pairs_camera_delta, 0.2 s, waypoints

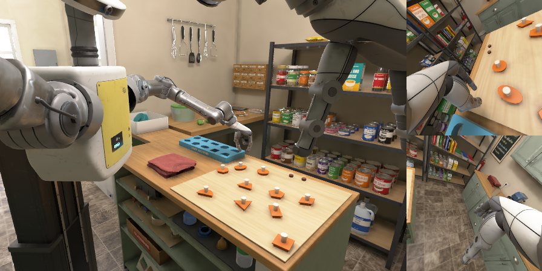R 164 8 254, -1 96 29, 100 1 -1, 104, tips 9 -10 133, 25 112 135, 7 113 135, -11 113 131. L 211 71 1256, 4 96 28, -99 0 15, 11, tips 15 -32 134, 16 -70 136, 7 -47 80, -11 -44 71. Base. Camera 515, 0 -96 -28

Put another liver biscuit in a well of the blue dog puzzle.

R: position x=+0 y=-1 z=+1 rotation rx=-0.1 ry=+0.0 rz=+0.1 | L: position x=+5 y=+1 z=+0 rotation rx=-0.1 ry=+0.2 rz=+0.1 thumb thumb_x=+0 thumb_y=+0 thumb_z=+0 index index_x=+0 index_y=+0 index_z=+0 middle middle_x=+0 middle_y=+0 middle_z=+0 ring ring_x=+0 ring_y=+0 ring_z=+0 | base forward=+0 left=+0 turn_left=+0.0
